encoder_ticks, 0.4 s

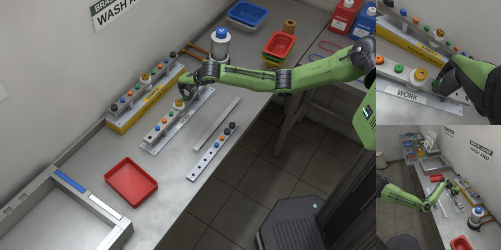R joints 27 28 78 -79 44, 586 -444 82, 0 0 -100, 62 -78 0, 8, tips 15 31 124, 15 63 126, 7 45 62, -10 43 56. Torso joints 776. Base. Camera 736 567 1183, -10 -61 -79, -99 14 1
2352,2368,2935,1146,2552,8,15,31,124,15,63,126,7,45,62,-10,43,56,776,0,0,2048

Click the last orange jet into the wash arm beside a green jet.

2296,2359,3100,1042,2554,17,15,24,124,15,69,126,6,44,69,-10,40,63,776,0,0,2048
